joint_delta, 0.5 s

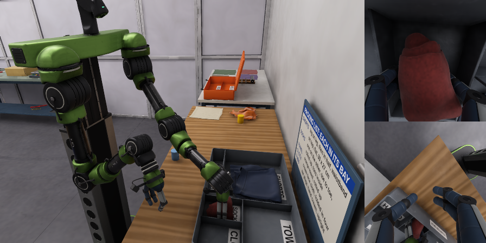R joints -4 -6 139 -18 -95 -160, 421 -235 202, 0 0 -100, -91 42 0, 30, tips 0 -24 145, 12 23 147, -12 23 146. L joints -29 44 33 -31 -102 -50, 616 -8 23, 4 0 -100, -18 98 -1, 71, tips 0 46 147, 12 -42 148, -12 -42 148. Torso joints 658. Base. Camera 816 -787 849, -40 81 -42, 91 42 -5

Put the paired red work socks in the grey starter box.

R501501499501501500500t500500500i500501500m500501500 L500511478501508505524t500508499i500485498m500482498 B500500500
